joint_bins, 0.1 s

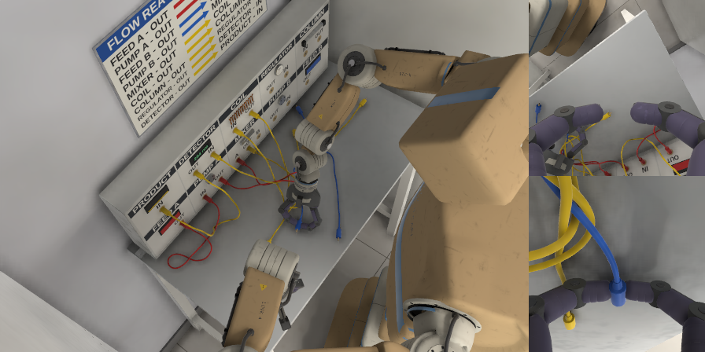R joints 75 16 -126 78 -26 2 -24, 380 -89 3, 2 41 -91, -100 5 0, 7, tips 0 -11 128, 0 12 129. L joints 104 32 -102 125 -74 1 43, 334 181 231, 9 -11 -99, 77 64 0, 22, tips 0 20 130, 0 -19 131. Torso joints 659. Base. Camera 134 492 1390, 25 -44 -86, -93 -35 -9

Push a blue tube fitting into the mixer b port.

132 132 132 137 124 124 136 0 128 125 130 128 131 132 128 128 128 128 128 128 128 45 128 128 128 128 128 128 128 128 128 128
